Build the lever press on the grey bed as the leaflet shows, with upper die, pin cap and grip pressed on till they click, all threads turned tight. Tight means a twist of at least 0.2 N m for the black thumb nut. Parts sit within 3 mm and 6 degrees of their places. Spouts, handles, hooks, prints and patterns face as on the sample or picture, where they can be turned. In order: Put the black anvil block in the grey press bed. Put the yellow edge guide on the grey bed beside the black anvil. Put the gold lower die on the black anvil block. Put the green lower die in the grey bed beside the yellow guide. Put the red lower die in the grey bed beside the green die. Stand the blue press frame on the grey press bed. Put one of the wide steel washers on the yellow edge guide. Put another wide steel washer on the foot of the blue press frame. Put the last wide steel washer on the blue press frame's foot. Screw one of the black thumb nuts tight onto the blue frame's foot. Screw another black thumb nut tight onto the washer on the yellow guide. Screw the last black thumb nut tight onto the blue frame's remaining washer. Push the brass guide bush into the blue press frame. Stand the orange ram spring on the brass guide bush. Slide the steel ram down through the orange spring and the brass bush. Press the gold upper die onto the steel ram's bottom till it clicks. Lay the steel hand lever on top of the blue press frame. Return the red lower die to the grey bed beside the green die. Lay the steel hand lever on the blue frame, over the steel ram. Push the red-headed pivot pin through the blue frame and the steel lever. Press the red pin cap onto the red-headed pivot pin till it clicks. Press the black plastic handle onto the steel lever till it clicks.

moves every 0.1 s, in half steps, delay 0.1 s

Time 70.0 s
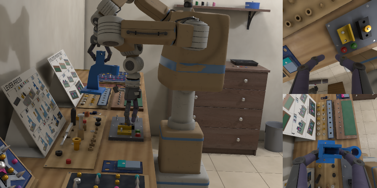C514 R452563692503588547599505485034t500475645i500526646e485479694 L494612601501600499536500593028t500523646i500478647e475518559

R555488467498560497500e509502463
R554492465498560497500e508502468
R554492462500558497500e507500474
R553494461500558497500e505500483
R551496458499558496500e501502494
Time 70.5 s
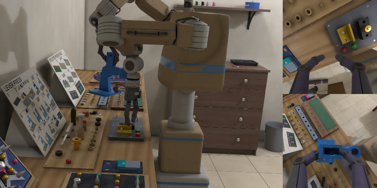C514 R466564683527588538579502438034t500475645i500526646e486479689 L494612601501600499536500593028t500523646i500478647e475518559

R551500455499560496500e497504505
R551502452499558496500e492506516
R553504448500558497500e488510527
R551506445500556497500e480520536
R551512439500558497500e472534542
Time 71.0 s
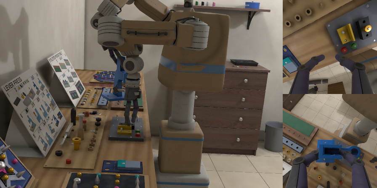C514 R477566671544588521543501410034t500475645i500526646e484480693 L494612601501600499536500593028t500523646i500478647e475518559

R547518437500556497500e470546539
R539522443500546497500e472550529
R531520458499534498500e479544519
R517518476499520498500e487530510
R507516492e493518501
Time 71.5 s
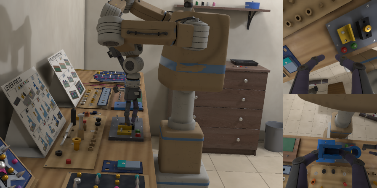C514 R487574657550587502503500400034t500475645i500526646e476493703 L494612601501600499536500593028t500523646i500478647e475518559

R503512500e496510495
R501510502e498508494
R501508502e498508494
R503502500e499504493
Re501498494
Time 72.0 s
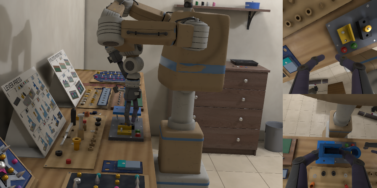C514 R487579657550586501503500400034t500475645i500526646e475497703 L494612601501600499536500593028t500523646i500478647e475518559

hold
R500488500
R500490500
hold
hold
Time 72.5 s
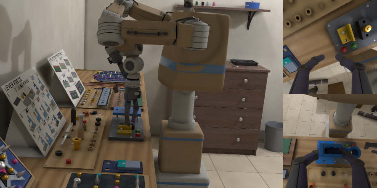C514 R487580657550586501503500400034t500475645i500526646e475497703 L494612601501600499536500593028t500523646i500478647e475518559

hold
hold
hold
hold
hold
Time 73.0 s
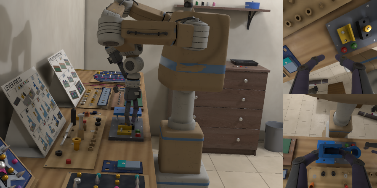C514 R487580657550586501503500400034t500475645i500526646e475497703 L494612601501600499536500593028t500523646i500478647e475518559

hold
hold
R501492502
R500496500502500499500
R498498501
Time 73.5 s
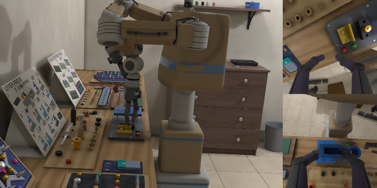C514 R487580657550586501503500400034t500475645i500526646e475497703 L494612601501600499536500593028t500523646i500478647e475518559

R500500500
R501500502502500499500
R501500502
R501500502
R503502500
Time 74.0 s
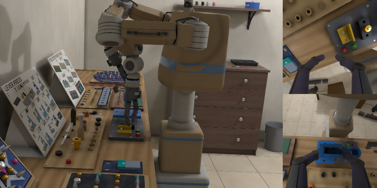C514 R487583657551586502503500400034t500475645i500526646e474499702 L494612601501600499536500593028t500523646i500478647e475518559

R503502500
R501500502
R501500502
R503500500
R502500499
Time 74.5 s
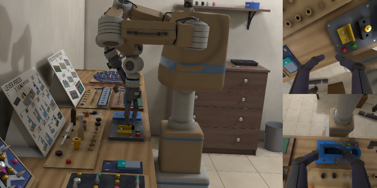C514 R487586657551586502503500400034t500475645i500526646e474501702 L494612601501600499536500593028t500523646i500478647e475518559

R500500500
R501500502
R501500502
R501500502
R503498500
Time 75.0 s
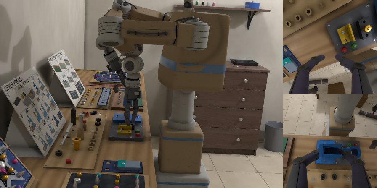C514 R487589657551586502503500400034t500475645i500526646e473503701 L494612601501600499536500593028t500523646i500478647e475518559

R503494500
hold
hold
R500490500503500500500
hold
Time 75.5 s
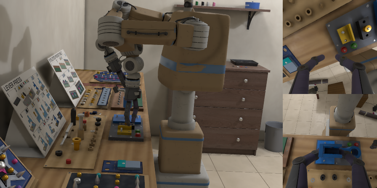C514 R487590657551586502503500400034t500475645i500526646e473503701 L494612601501600499536500593028t500523646i500478647e475518559

hold
R503488500
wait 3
R503490500
R503494500
R504498499
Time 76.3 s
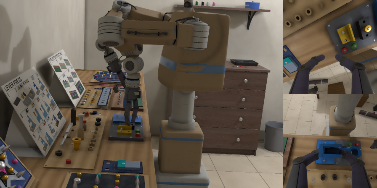C514 R487590657551586502503501400034t500475645i500526646e473504700 L494612601501600499536500593028t500523646i500478647e475518559

R504500499
R506500501
R506502501e501502494
R502488499e499502498
R502488499e501500494
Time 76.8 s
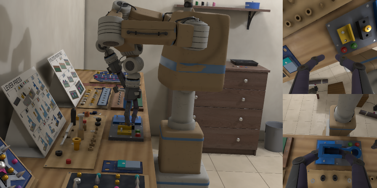C514 R487591657551586502503501400034t500474645i500526646e473504700 L494612601501600499536500593028t500523646i500478647e475518559

Re501498494
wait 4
Rt500534484i500452473
Rt500528488i500459480
Rt500523492i500467486
Rt500519494i500472489
Rt500517495i500475491
R504500502500498500500t500512497i500482495
Rt500505499i500494499
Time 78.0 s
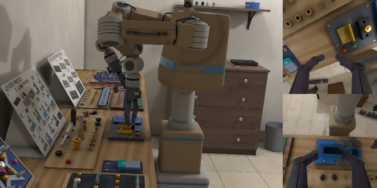C514 R487591657551586503503501400036t500473646i500526646e473505700 L494612601501600499536500593028t500523646i500478647e475518559

R504498502t500499500i500501500
Rt500497500i500503500
Rt500496500i500504500
hold
hold
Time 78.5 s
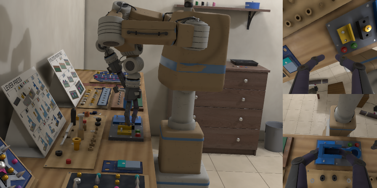C514 R487591657551586503504501400045t500469646i500530647e473505700 L494612601501600499536500593028t500523646i500478647e475518559

Rt500499500
Rt500499500i500501500
Ri500501500
R503494500t500499500
R503480500
R504466502
R504456502
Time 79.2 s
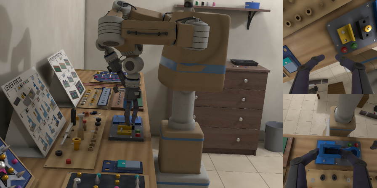C514 R487588657551586503504501400047t500468646i500532646e473503701 L494612601501600499536500593028t500523646i500478647e475518559

R504450502e510462503
R503446500
R503442500
R503434500e518448501
R503430500e522444498
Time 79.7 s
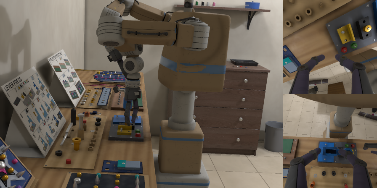C514 R487574657551586503503501400047t500468646i500532646e477492702 L494612601501600499536500593028t500523646i500478647e475518559

R504442502e519456498
R503462500
R503482500
R503492500
hold
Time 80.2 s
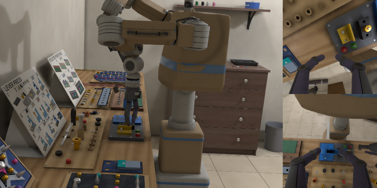C514 R487565657551586503504501400047t500468646i500532646e479486702 L494612601501600499536500593028t500523646i500478647e475518559

R504498502
Lt500500501i500499500
Lt500507503i500492502
Lt500524505i500476504
Lt500540502i500459502
Lt500539498i500456498
Lt500530495
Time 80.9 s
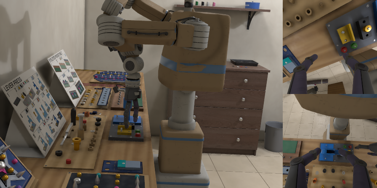C514 R487565657551586503504501400047t500468646i500532646e479486702 L494612601501600499536500593101t500559650i500442650e475518559

Li500484496
hold
hold
hold
L487496487499488498500
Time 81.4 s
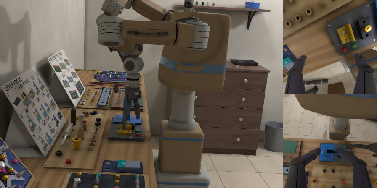C514 R487565657551586503504501400047t500468646i500532646e479486702 L494612601501600499536500593126t500575646i500426647e475518559

L469496474496472495500
L448494457494452492500
L436492451490436490500
L433492451487428490500e506476469
L431494455485424491500e504478489
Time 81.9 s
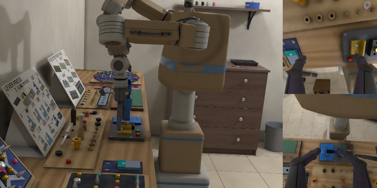C514 R487565657551586503504501400047t500468646i500532646e479486702 L481611591509599495494506600126t500575646i500426647e477515549

L429496459482422494500e498486501
L430500463481422492500e495502517
L427506469479424493500e491500543
L423512474476426496500
L425520483478436497500
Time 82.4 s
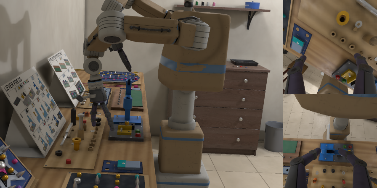C514 R487565657551586503504501400047t500468646i500532646e479485702 L462612581522597489433523571126t500575646i500426647e476514555

L441532490480446498500
L462530497484464500500
L483526501491478502500
L497514500497492502500
L502506499497496502500
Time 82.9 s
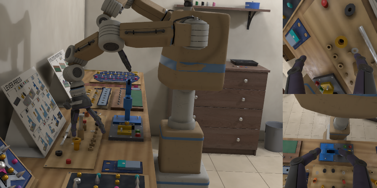C514 R487565657551586503504501400047t500468646i500532646e479485702 L453619580528595486416531545126t500575646i500426647e475523569

L503500500
hold
hold
hold
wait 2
L507496499
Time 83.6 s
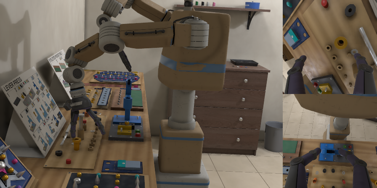C514 R487565657551586503504501400047t500468646i500532646e479485702 L452619580527595485416531544126t500575646i500426647e475524570

hold
hold
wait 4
L504498499
L504504502
L504508502
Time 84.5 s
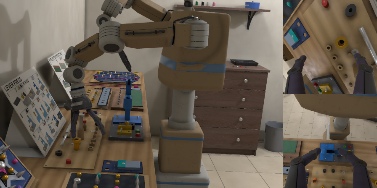C514 R487565657551586503504501400047t500468646i500532646e479485702 L453620580527595485416531544126t500575646i500426647e475524569

L506508501
L504508499
L503508500
L504508502
L506508501
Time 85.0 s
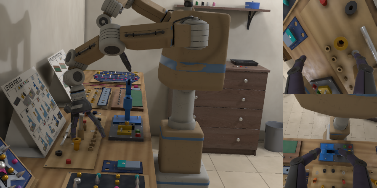C514 R487565657551586503504501400047t500468646i500532646e479485702 L453623580527595485416531544126t500575646i500426647e475526571

L504510499
L504508499
L504508499
L504508499
L504508499
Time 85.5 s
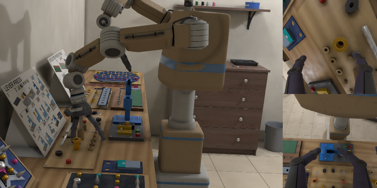C514 R487565657551586503504501400047t500468646i500532646e479485702 L453626580527595485416531544126t500575646i500426647e476529572

L506496501
Lt500501500
hold
hold
hold
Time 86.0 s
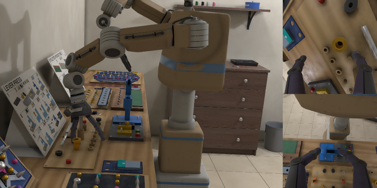C514 R487565657551586503504501400047t500468646i500532646e479485702 L452626580527595485416531544126t500575646i500426647e476528572

hold
hold
L503498498
L501498494
L499498493
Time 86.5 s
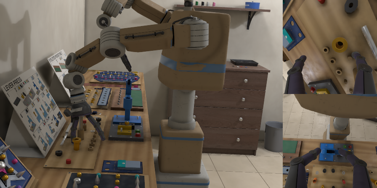C514 R487565657551586503504501400047t500468646i500532646e479485702 L452626580527595485416531544126t500575646i500426647e476529572

L499498493
L499498493t500499500
L498498491
L497498490
L496498488
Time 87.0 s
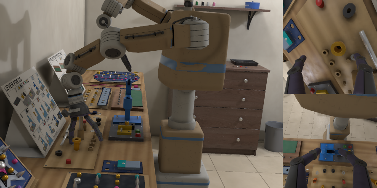C514 R487565657551586503504501400047t500468646i500532646e479485702 L450626578527595486416531544126t500574646i500426647e476530573

L494498487
L496496488
L498496491
Lt500501500
hold
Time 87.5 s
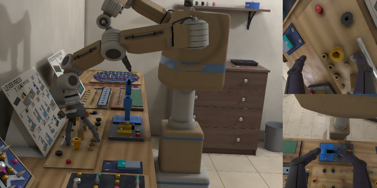C514 R487565657551586503504501400047t500468646i500532646e479485702 L448626576527595485416531544126t500574646i500426647e477531576

hold
L507486499
L507478499
L507476499
L507480499
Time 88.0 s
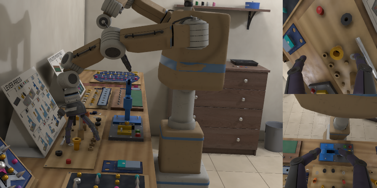C514 R487565657551586503504501400047t500468646i500532646e479485702 L448623576527595485416531544126t500575646i500426647e476528574

L507488499502500499500
hold
hold
L506496501
L506492501t500494500i500506500
L503478500501506502500t500488500i500512500
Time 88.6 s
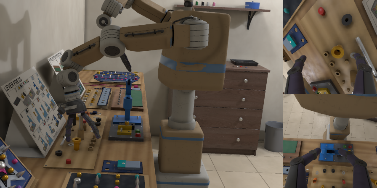C514 R487565657551586503504501400047t500468646i500532646e479485702 L448622576528595486416531544126t500575646i500426647e476528574

L497462502505514503500t500488500i500512500
L484448505509532508500t500490500i500511500
L470444511513548510500t500493500i500511500
L458452518516560513500t500495500i500511500
L453470524516564513500t500495500i500511500
